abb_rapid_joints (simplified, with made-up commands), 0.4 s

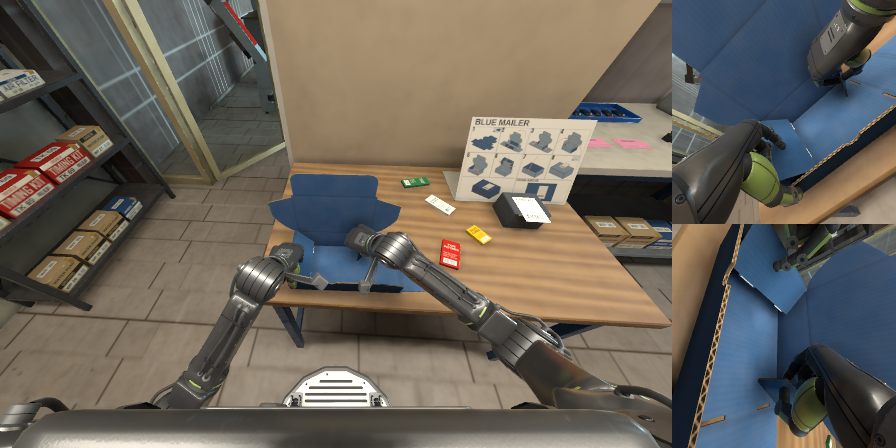R joints 27 27 -49 108 16 -65 -7, 484 -81 39, 37 -25 -89, 58 82 1, 0, tips 17 37 105, 19 51 108, 6 45 62, -11 43 56, -22 42 51. L joints 3 13 -28 129 -4 -88 24, 393 105 73, 8 1 -100, -99 13 -8, 41, tips 14 -8 125, 16 -83 126, 6 -45 63, -10 -41 57, -22 -41 51. Torso joints 459. Base. Head 0 50. Camera 95 -1 624, 64 0 -76, 0 -100 0
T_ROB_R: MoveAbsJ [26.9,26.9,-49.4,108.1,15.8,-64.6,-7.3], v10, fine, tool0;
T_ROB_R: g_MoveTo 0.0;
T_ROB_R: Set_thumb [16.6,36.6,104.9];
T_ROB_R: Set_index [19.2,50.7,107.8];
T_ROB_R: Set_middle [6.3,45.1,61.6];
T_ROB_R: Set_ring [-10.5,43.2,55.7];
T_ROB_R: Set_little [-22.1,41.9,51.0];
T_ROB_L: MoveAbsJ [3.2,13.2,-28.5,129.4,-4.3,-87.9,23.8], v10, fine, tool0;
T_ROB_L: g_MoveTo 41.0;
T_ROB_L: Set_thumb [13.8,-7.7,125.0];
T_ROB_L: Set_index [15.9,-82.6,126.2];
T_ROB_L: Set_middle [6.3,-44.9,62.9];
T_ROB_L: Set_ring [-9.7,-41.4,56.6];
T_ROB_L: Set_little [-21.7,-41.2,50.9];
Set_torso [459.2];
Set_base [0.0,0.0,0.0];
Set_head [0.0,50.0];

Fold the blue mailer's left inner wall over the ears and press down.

T_ROB_R: MoveAbsJ [26.6,26.7,-49.8,107.1,16.0,-64.0,-7.4], v20, fine, tool0;
T_ROB_R: Set_thumb [19.9,56.1,93.4];
T_ROB_R: Set_index [24.2,32.4,93.2];
T_ROB_R: Set_middle [6.3,44.8,62.8];
T_ROB_R: Set_ring [-10.7,43.5,55.4];
T_ROB_R: Set_little [-21.4,41.1,50.8];
T_ROB_L: MoveAbsJ [6.5,13.0,-27.6,125.9,-0.2,-92.2,23.8], v40, fine, tool0;
T_ROB_L: g_MoveTo 38.9;
T_ROB_L: Set_thumb [15.1,-9.5,124.6];
T_ROB_L: Set_index [15.3,-83.6,125.7];
T_ROB_L: Set_middle [6.3,-44.5,65.4];
T_ROB_L: Set_ring [-10.1,-42.4,58.1];
T_ROB_L: Set_little [-20.9,-41.2,52.3];
Set_torso [458.2];
Set_base [0.1,-0.1,0.0];
